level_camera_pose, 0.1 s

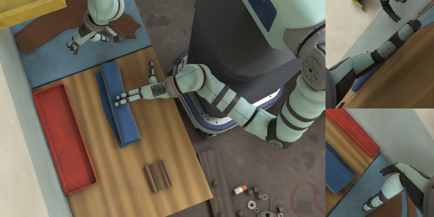R -212 1099 424, 10 99 3, -94 10 -31, 81, tips 13 -11 103, 18 89 104, 3 90 105. L -76 1185 280, -52 84 -18, 79 55 26, 81, tips 102 -1 26, 22 -120 81, 4 -129 85. Base. Camera 1174, 0 98 21, 100 0 0
R447775356510599503406510469081t500500500i500500500m500500500 L481796320448584482579555526081t500500500i500500500m500500500 B500500500

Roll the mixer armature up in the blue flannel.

L477798318448584483579555526081t500501501
